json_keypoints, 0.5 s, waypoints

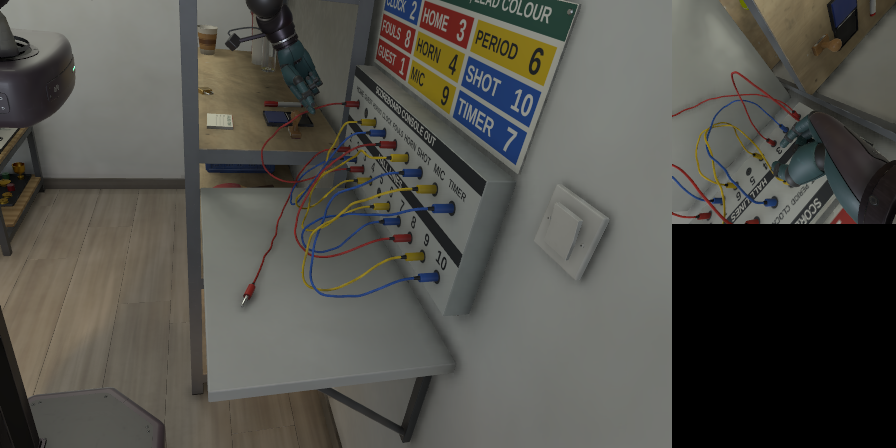R 601 216 283, 43 -67 -60, 27 74 -62, 13, tips 15 27 124, 15 67 126, 6 44 74, -10 40 66, -22 39 60. Base. Camera 350 -807 607, 28 81 -51, 96 -25 13
{"arm": {"points": [548.7, 296.0, 355.9, 596.2, 203.5, 293.8, 605.2, 228.1, 273.0], "thumb": [14.7, 26.9, 124.4], "index": [14.9, 66.8, 125.6], "middle": [6.3, 43.8, 74.1], "ring": [-9.9, 40.2, 66.0], "little": [-21.7, 39.3, 59.7]}, "base": [0.0, 0.0, 0.000]}

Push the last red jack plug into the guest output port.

{"arm": {"points": [520.9, 225.1, 322.7, 535.5, 125.8, 254.9, 555.7, 146.1, 237.7], "thumb": [15.1, 27.0, 124.0], "index": [14.8, 66.7, 125.5], "middle": [6.2, 44.0, 73.9], "ring": [-9.9, 39.8, 66.2], "little": [-21.4, 39.3, 59.4]}}
